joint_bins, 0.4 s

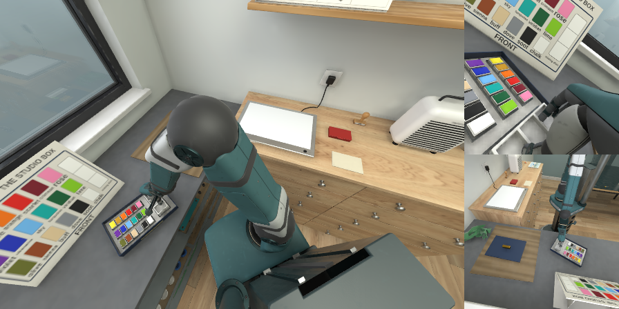R joints -49 23 131 -11 11, 354 371 43, -8 9 -99, 76 65 0, 26, tips 15 18 125, 15 74 125, 6 44 63. Torso joints 568. Base. Camera 8 146 710, 54 -22 -81, -37 -93 0

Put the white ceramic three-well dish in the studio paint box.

128 134 126 126 129 32 129 129 127 128 128 128 128 129 127 128 128 128 128
